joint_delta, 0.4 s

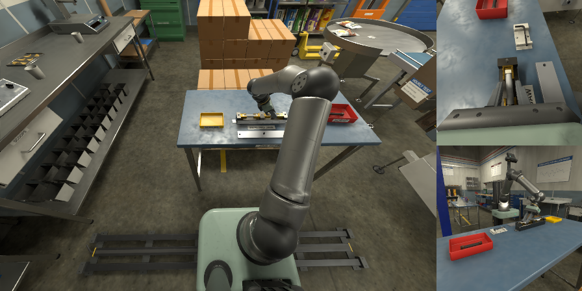R joints 22 47 28 86 -67 70 -55, 627 -186 60, 0 -64 -77, -100 1 -1, 27. Torso joints 491. Base. Camera 5 148 633, 58 -1 -81, -2 -100 0

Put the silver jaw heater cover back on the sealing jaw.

R510436531564521521513535
